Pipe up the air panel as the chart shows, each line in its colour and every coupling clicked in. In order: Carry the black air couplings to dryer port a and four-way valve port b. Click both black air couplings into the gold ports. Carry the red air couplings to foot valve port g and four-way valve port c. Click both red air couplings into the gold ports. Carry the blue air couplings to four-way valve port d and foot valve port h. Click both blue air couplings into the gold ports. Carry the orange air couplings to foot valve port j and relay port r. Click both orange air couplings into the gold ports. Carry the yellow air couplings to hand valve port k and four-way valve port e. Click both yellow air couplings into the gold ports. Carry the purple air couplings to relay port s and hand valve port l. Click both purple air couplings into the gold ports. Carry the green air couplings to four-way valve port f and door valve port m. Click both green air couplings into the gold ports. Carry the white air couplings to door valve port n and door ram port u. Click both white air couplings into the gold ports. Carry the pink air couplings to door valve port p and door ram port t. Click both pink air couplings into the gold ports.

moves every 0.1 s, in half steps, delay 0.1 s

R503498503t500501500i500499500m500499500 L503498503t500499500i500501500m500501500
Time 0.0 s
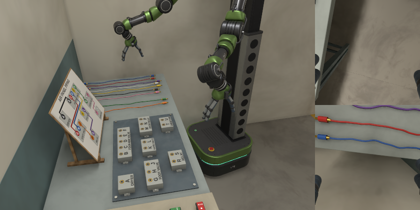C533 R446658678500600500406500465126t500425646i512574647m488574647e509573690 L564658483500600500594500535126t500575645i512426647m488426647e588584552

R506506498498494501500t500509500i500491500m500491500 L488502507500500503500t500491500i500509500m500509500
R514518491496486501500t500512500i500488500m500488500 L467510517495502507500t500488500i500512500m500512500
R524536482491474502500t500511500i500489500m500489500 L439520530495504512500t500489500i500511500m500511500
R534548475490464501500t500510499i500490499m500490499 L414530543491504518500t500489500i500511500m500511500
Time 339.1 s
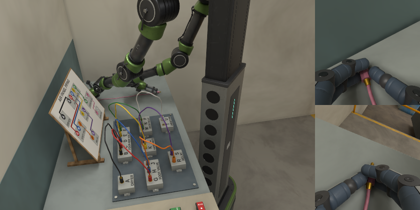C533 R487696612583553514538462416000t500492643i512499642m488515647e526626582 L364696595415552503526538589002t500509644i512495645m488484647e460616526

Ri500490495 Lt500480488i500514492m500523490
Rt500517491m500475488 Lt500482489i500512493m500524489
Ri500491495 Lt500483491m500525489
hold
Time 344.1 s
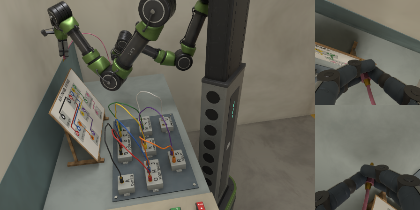C533 R436647585497600504577505436000t500490644i512499643m488514647e530628577 L379596538481598509461484591000t500509645i512502644m488485646e445614504

hold
hold
hold
B499498503
B498492510
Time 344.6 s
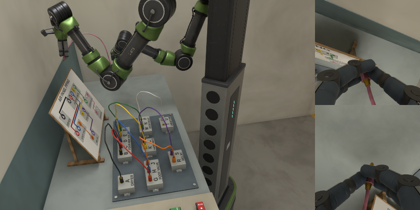C533 R436647585497600504577505436000t500490644i512499643m488514647e530628577 L379596538481598509461484591000t500509645i512502644m488485646e445614504

B496482522
B494472535
B491463546
Rt500506498i500499500m500485494 B490456555
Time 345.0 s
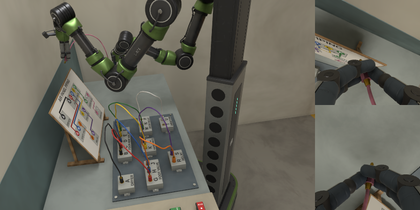C533 R437648582497600504582505442000t500490644i512499643m488514647e532628581 L384596531480598508454484587000t500509645i512502644m488485646e451614502

B489449564
B489444571
B488440576
B488437580
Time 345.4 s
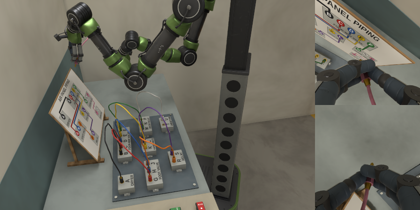C533 R443647578496600504590505456000t500490644i512499643m488514647e537628592 L399595518479598504441484579000t500509645i512502644m488485646e471614501

B488436582
B488436581
B488438578
B488441574
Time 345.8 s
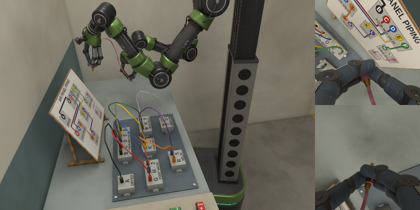C533 R453647572495600503598505481000t500490644i512499643m488513647e539628608 L425595503479598499422484561000t500509645i512502644m488485646e496614503

B489446568
B490452561
B491459552
B493468542
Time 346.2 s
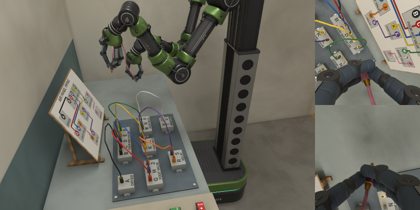C533 R460647569495600501600505500000t500490644i512499643m488513647e538628621 L446595496479598494412484545000t500509645i512502644m488485646e517614510

B494477530
B496486518
hold
hold
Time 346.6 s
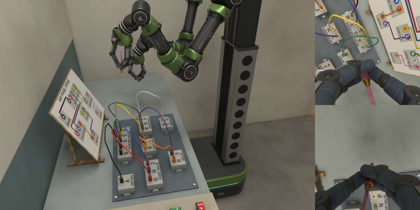C533 R463647569495600501600505508000t500490644i512499643m488513647e537628628 L455595495480598493409484538000t500509645i512502644m488485646e526614515

hold
hold
hold
hold
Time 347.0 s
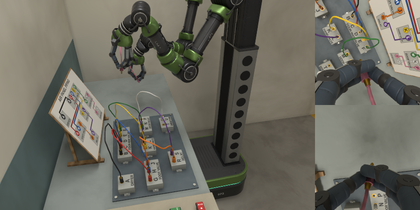C533 R463648567495600501600505508000t500490644i512499643m488513647e537628628 L455596493480598493409484538000t500509645i512502644m488485646e527614515

hold
hold
hold
hold
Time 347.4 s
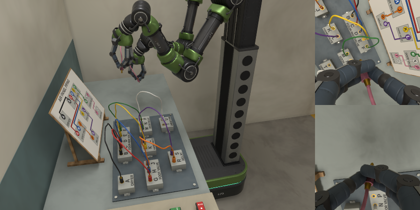C533 R464647568495600501600505508000t500490644i512499643m488513647e537628628 L455596494480598493409484538000t500509645i512502644m488485646e527614515

hold
R501502502 L515520496501498502500
R500506500497498500500 L531548487503494503500
R499512498496496501500 L552582475504490505500
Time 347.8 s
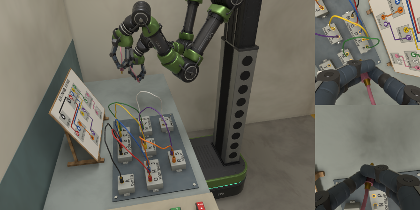C533 R463648568495600501600505508000t500490644i512499643m488513647e537628628 L456597494480598493409484537000t500509645i512502644m488485646e527614515

R498516494493494501500 L567602468505486506500
R496518493491494502500 L581614466505484506500
R497520490490492503500 L588618468507482505500
R497524487490492503500 L595616473508480504500
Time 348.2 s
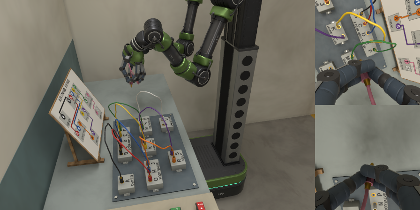C533 R463650566494600497599506511000t500490644i512499643m488513647e537628629 L466613488477597494407480530000t500509645i512502644m488485646e542623519

R497526484490492503500 L599614478510478502500
R498528478487492503500 L601614483511476501500
R498528473484490503500 L602612488513476500500
R499532467483488504500 L603612495514474498500
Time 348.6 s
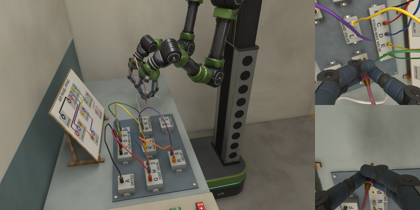C533 R462655563493599491599508515000t500490644i512499643m488513647e539629630 L481632484476597497404477518000t500509645i512502644m488485646e561631529

R501536460481486503500 L602614501519474497500
R505542449477484504500 L599618509525474495500
R507544437474484503500 L591620518529474494500t500491496m500514495
R511550420469480503500 L573620531536476496500
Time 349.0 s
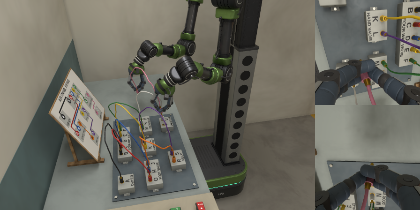C533 R462661556493598480597512521000t500490644i512499643m488513647e540630632 L497650484478597505403477501000t500509645i512502644m488485646e576633541

R514554408466478503500t500510496i500497499m500483493 L553616544540476498500
R521556397463476502500t500513494i500495497m500481491 L524604563545480501500
R522554393463478502500t500515493i500493497m500480491 L501588580546482506500
R521546404466482503500t500518491i500492495m500478489 L484562584542486512500
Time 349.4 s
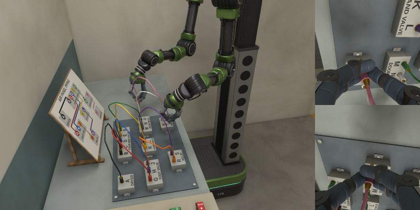C533 R464669541495593463594517530000t500490644i512498642m488513647e540630632 L504669492477594524403480484000t500509645i512501644m488485647e583633551

R518536422470486502500t500520490i500491495m500476488 L479542580534488513500
R515524446479490500500t500520489i500491494m500475487 L482522562523492512500
R510514465484492500500i500491495m500474487 L486510546515494508500
R506506482t500517491i500493496m500476488 L493504526508496506500
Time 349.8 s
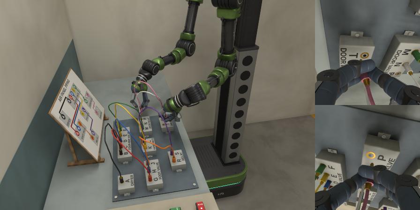C533 R467675528498586449591522535000t500491644i512497642m488514647e539629629 L501676504469587539406478475000t500509645i512501644m488485647e587632555

Rt500511496i500497499m500480491
Rt500505498i500502501m500484493
Rt500506498 L501498502501500502500
R501500502m500485493
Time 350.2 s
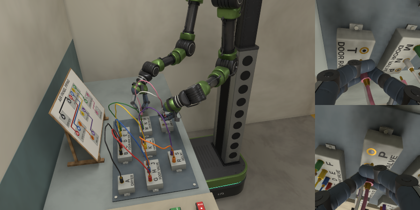C533 R467676526499585447590524535000t500490644i512497642m488513647e539629629 L500676506467585541407477473000t500509645i512501644m488485647e588631557

hold
hold
hold
hold
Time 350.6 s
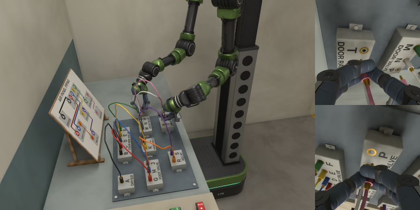C533 R467676526499585447590524535000t500490645i512499643m488513646e539629628 L500676506467585541407477473000t500509645i512501644m488485647e588631557

hold
hold
hold
R495502504503496503500 L494502505497506503500
R491506505504494505500 L487508506497512505500
